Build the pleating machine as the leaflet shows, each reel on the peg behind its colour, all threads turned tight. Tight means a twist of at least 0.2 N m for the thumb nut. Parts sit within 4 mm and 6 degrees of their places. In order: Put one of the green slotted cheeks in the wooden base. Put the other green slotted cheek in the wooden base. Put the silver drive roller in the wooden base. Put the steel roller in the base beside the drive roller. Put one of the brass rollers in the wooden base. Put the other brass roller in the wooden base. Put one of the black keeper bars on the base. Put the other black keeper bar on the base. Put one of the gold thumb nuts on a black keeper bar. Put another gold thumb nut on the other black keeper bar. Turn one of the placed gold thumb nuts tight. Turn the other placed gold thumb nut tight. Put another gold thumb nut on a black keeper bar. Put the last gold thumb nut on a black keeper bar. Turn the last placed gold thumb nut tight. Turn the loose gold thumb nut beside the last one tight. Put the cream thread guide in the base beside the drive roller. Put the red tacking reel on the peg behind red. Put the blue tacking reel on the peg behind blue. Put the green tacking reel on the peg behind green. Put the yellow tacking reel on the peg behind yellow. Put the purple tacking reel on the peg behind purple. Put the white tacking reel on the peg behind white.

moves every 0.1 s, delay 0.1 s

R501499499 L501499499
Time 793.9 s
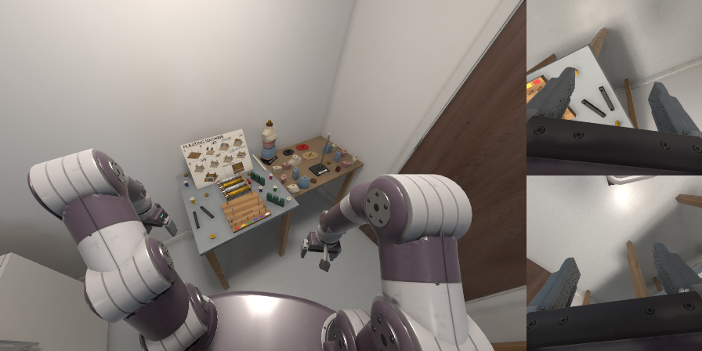C544 R547665313500600499400500510094e547545283 L398653332500600500400500509094e427545294

R501497499 L501496499
R501490499e500491499 L501489499e500491500
R500482499e500483500 L500482499e500483500
R500478499e500478501 L500478499e499479501
R501482498e500481503 L501482499e499481501
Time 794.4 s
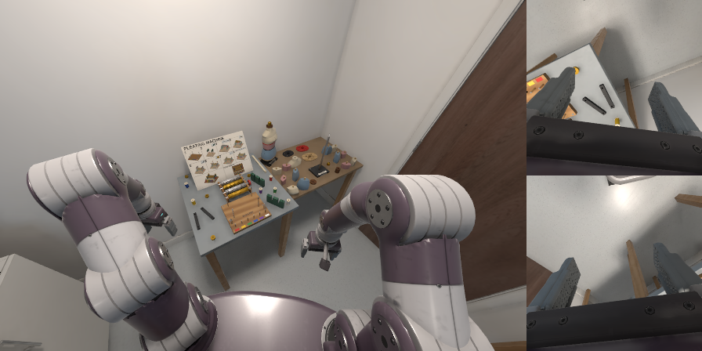C544 R546664313500600499400500510094e547546282 L398652332500600500400500509094e427546294

R501489499e500489502 L501489499e499488501
hold
hold
hold
hold
B501500501
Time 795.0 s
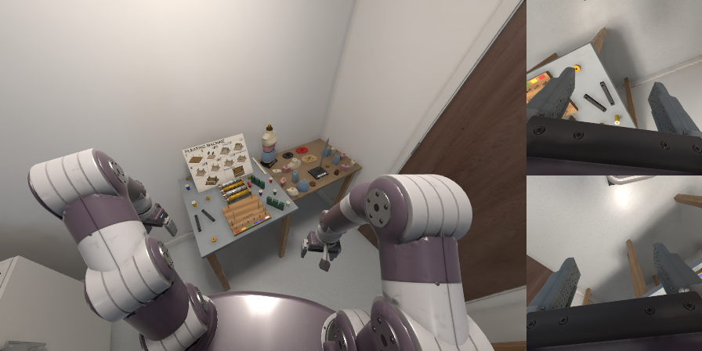C544 R547665313500600499400500510094e547545282 L398653332500600500400500509094e427545294

B506497507
B515494518
B527490531
B537486542
B546482552
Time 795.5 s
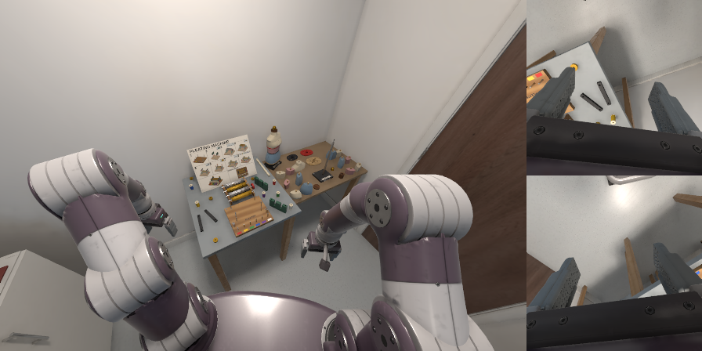C544 R547664314500600500400500510094e547545285 L398652333500600501400500509094e428545296

B553480560
B559479567
B563479572
B565478574
B564478574
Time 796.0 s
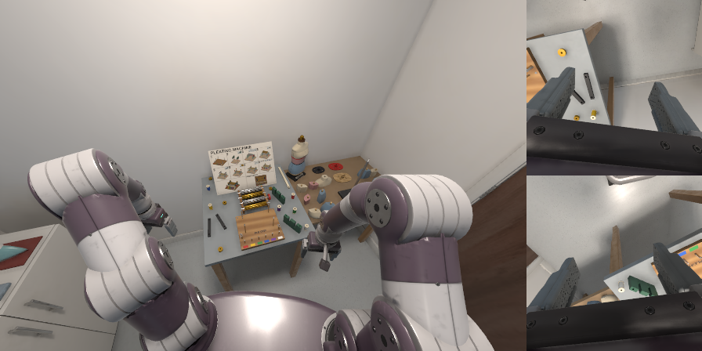C544 R546665314500600499400500510094e546545283 L398652332500600500400500509094e426545295

B562478571
B559480567
B553481560
B544484551
B536486541
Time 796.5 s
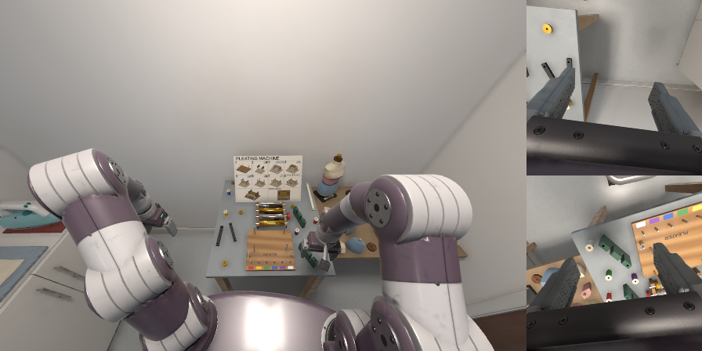C544 R546665313500600499400500510094e546545282 L398653332500600500400500509094e426545293

B525490529
B514494517
B508498507
R499499497 B513500501
B525501499
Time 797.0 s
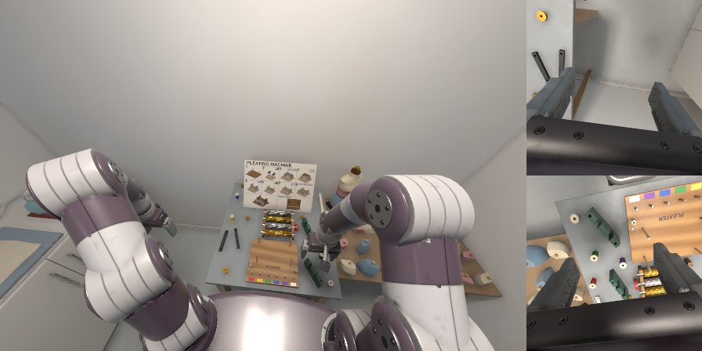C544 R546665313500600499400500510094e546545281 L398653331500600500400500509094e427545293

B533500499
B530500499
B517500500
hold
hold
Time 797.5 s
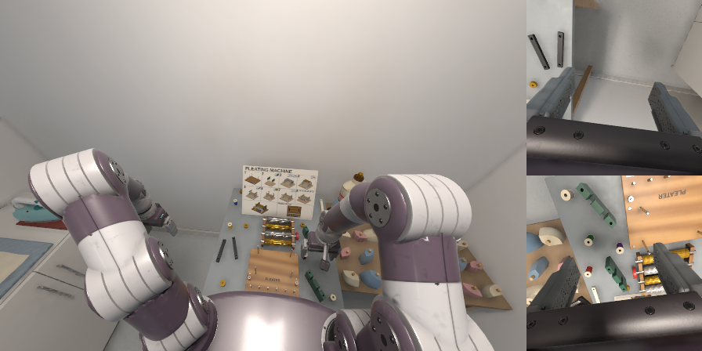C544 R546665312500600498400500510094e546545278 L398653331500600499400500509094e427545290

hold
hold
hold
hold
hold
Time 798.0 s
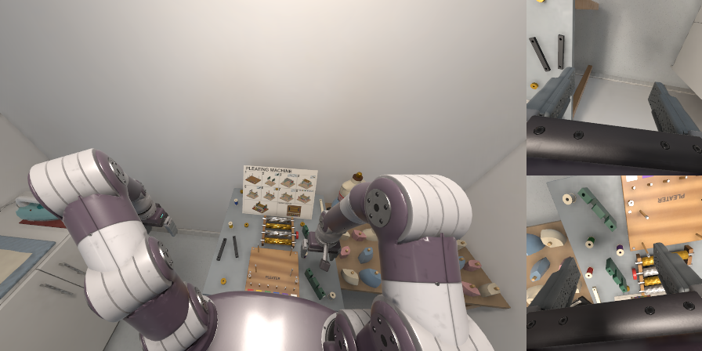C544 R547665314500600499400500510094e547545283 L398653332500600500400500509094e427545295

hold
hold
R502504504500499500460 L507503500500499500460
R504510513500498500460 L514509505500498500460
R506519523501496500460 L525517509500496500460
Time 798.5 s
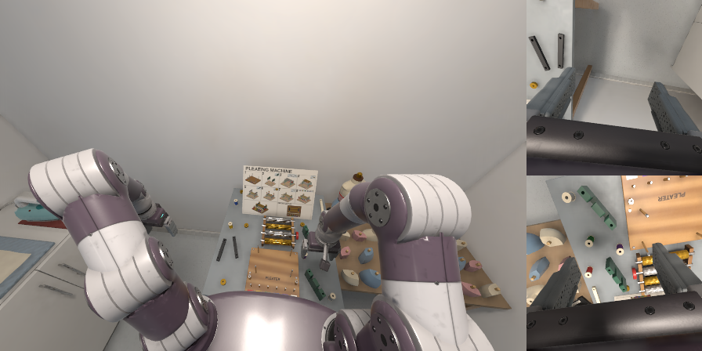C544 R547665315500600499400500509077e547546285 L399653333500600500400500509080e427546295

R508525530501494500500 L534523512500494500482
R510531536501492500500 L541528514500492500500
R511534541501490500500 L545531515501491500500
R511536542501489500500 L546533515501490500500
R511536542501489500500 L546533515501489500500
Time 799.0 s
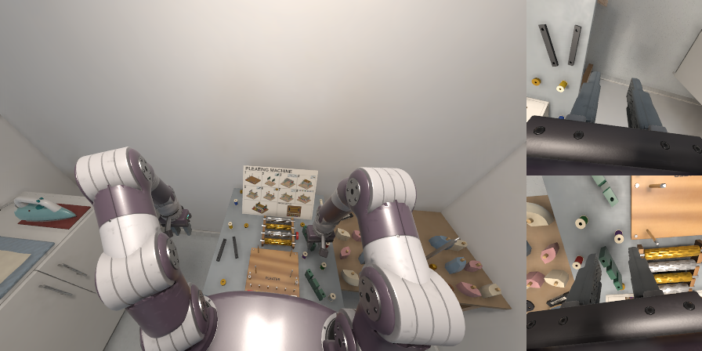C544 R551680330500600499400500497037e549559301 L416667339499600500400499497035e433551304

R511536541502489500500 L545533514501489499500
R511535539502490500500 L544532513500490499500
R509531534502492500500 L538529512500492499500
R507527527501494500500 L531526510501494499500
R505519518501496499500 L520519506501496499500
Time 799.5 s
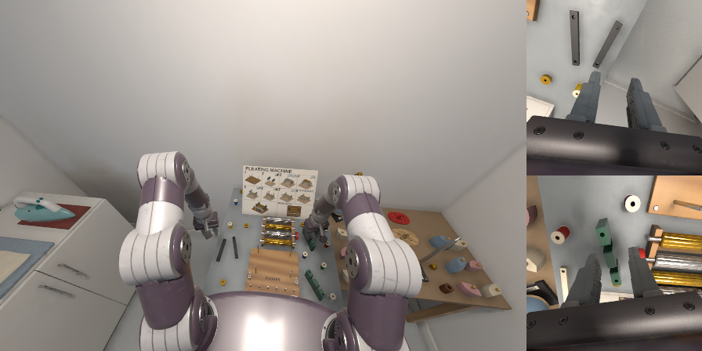C544 R556699351499600499402499479037e553580317 L439684347499600499402499479035e443564318

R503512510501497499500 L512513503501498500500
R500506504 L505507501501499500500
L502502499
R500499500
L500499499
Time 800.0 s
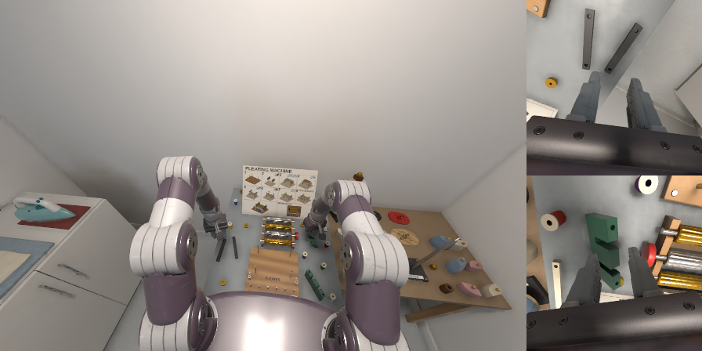C544 R557705356500600500403500475037e553588321 L445691349499600500403499475035e447569322

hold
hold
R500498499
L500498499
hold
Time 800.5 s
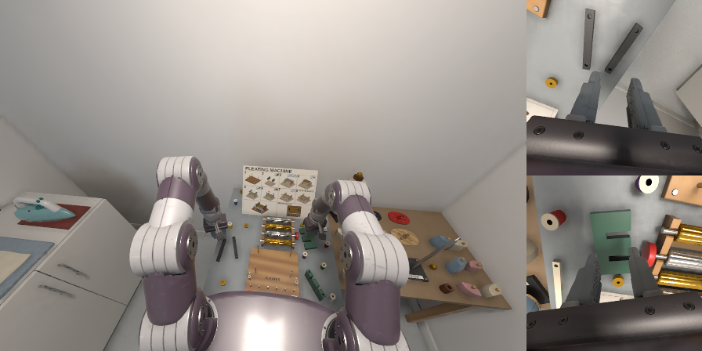C544 R557705357500600500403500475037e553588321 L445691349500600500403500475035e447569322

hold
hold
R502505494500501500540
R503512490500503500540
R504518486500505500531
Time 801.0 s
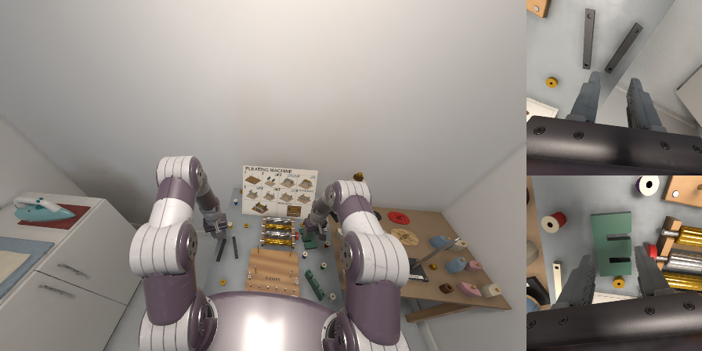C544 R558706355500600500403500476067e553588321 L445690349500600500403500475035e447569322

R504521485501506500500
R503523487501506500500
R502525489500505500500
R501524494500503500500
R501522497
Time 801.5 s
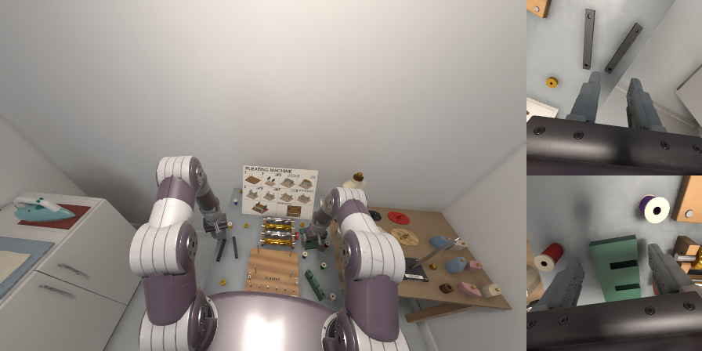C544 R559719349500600500401500485082e555596322 L445690349500600500403500475035e447569322

R500516499
R500509500501500500492
R500503500 L500499498
hold
hold
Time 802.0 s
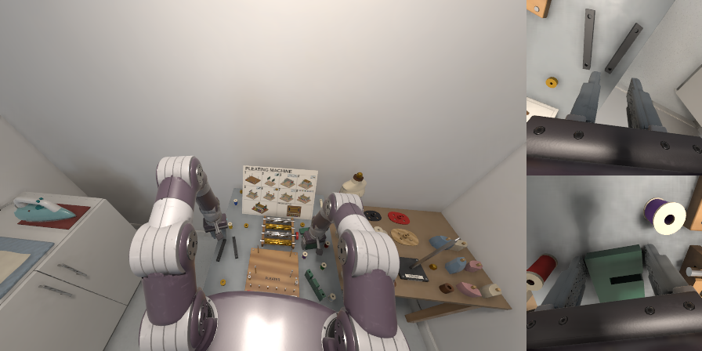C544 R559725349500600501401500486074e555603323 L445690349500600500403500475035e447569322

R500499499500500500476
hold
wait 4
R500498499
R500492499
R500484499
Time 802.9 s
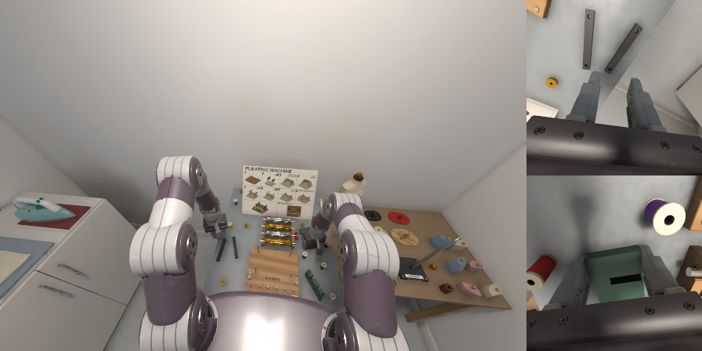C544 R559725349500600500401500486063e555603323 L445690349500600500403500475035e447569322

R499471499501501502500
R498460499501502505500 L501499499500500499510
R495454499501503509500 L507495498500501497500
R491452497502503513500 L516490497500503495500
R484452495502504516500 L529483496500506490500
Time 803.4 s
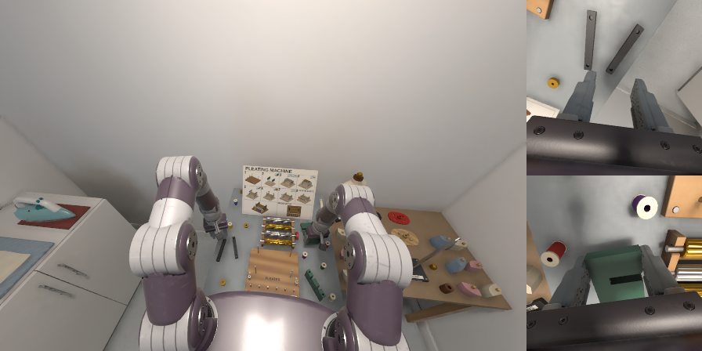C544 R558710349494600502401494488063e557589319 L446690348501600500403501476045e447568322

R476456492502504518500 L540478496501508484500
R466463489502505520500 L545475496502509479500
R458471486502505520500 L546475496502510477500
R453480485502504520500 L546475496503511476500
R451487484501504520500 L545476497504511475500
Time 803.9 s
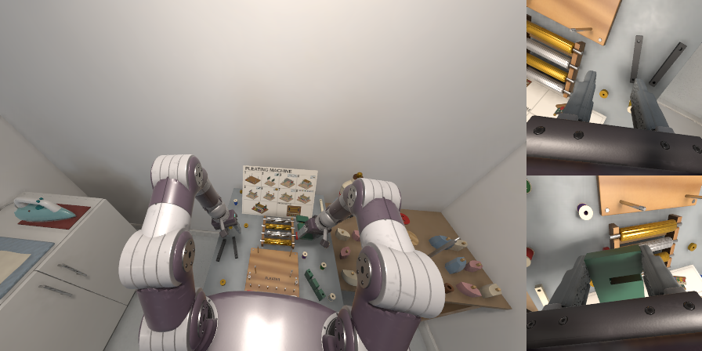C544 R543689345463593507407464495063e558574309 L466679347529596500405529490045e450563316

R451491483501504519500 L547478497505510476500
R451493483501504518500 L550481496505509477500
R456494484501503516500 L548488496505507480500
R461495486500502513500 L543496497505505483500
R471496489500501509500 L531503497503503490500
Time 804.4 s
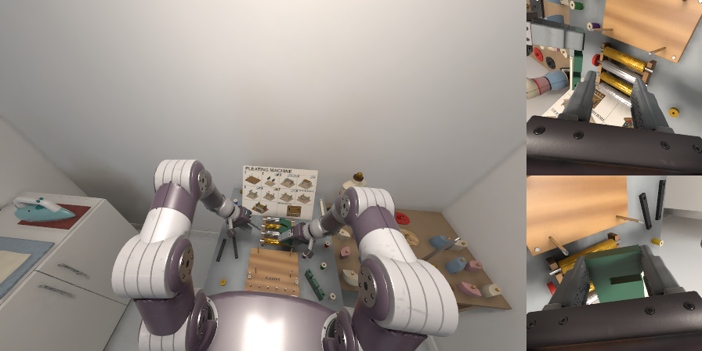C544 R518685337437577512423436500063e552577304 L491669345564577499424564509045e453565313

R479497492500501506500 L520507498
R489497495 L509505498
hold
L500500498
R500498499501500501500
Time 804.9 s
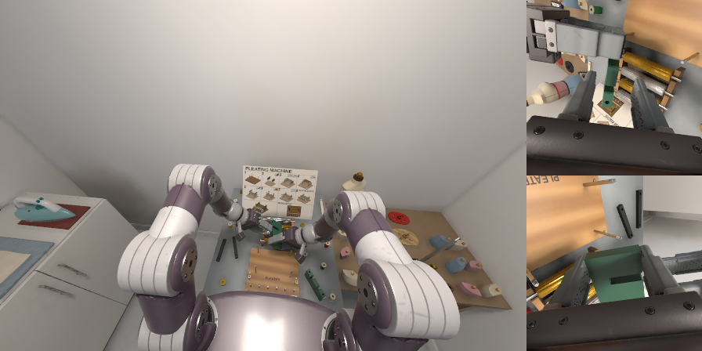C544 R509684334431571513429430502063e549578303 L501672345570571499430570513045e457569315

hold
R500499499
L501499499
L505502500500500499500
L510506502
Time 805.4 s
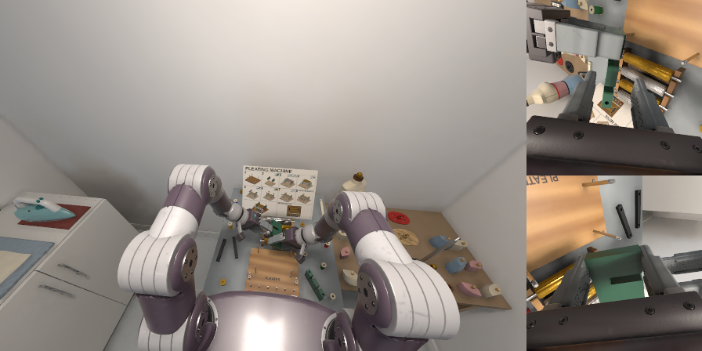C544 R509684334430570513429429502063e549578303 L501672345571571499430570513045e457569315

L513509502499500499500
L515511500
L514512499
L512511498
L509508499
